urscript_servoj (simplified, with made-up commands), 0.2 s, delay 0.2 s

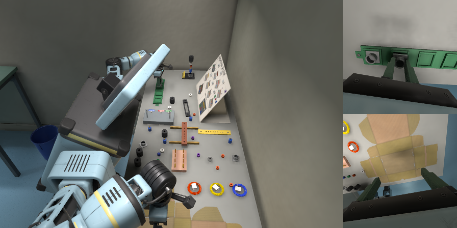R joints 33 116 23 125 126 -94 41, 341 -364 278, 0 0 -100, 0 -100 0, 110. L joints 131 111 -101 84 86 -88 -37, 242 740 44, 0 0 -100, -17 -99 0, 25. Torso joints 356. Base. Camera 388 -695 983, -3 76 -65, 100 4 0
right: servoj([0.5772, 2.0279, 0.4051, 2.1753, 2.1976, -1.6423, 0.7134])
right: rq_move(0)
left: servoj([2.2811, 1.9426, -1.7648, 1.4630, 1.5088, -1.5304, -0.6432])
left: rq_move(196)
set_torso([0.356])
set_base([0.000, 0.000, 0.0000])

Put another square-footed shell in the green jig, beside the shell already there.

left: servoj([2.2739, 1.9396, -1.7977, 1.4574, 1.5165, -1.4918, -0.6204])
left: rq_move(207)
